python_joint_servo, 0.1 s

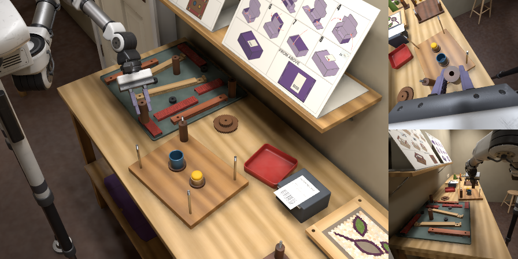R joints -58 111 90 142 49 34 39, 496 -225 999, -16 -69 -71, -97 23 -1, 28. Torso joints 641. Base. Camera 49 -1279 2018, 37 61 -70, 83 -55 -4
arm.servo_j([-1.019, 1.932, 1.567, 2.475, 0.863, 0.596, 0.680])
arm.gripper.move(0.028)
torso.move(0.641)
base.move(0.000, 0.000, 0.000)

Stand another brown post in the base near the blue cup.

arm.servo_j([-0.870, 1.920, 1.528, 2.481, 0.892, 0.606, 0.598])
arm.gripper.move(0.022)
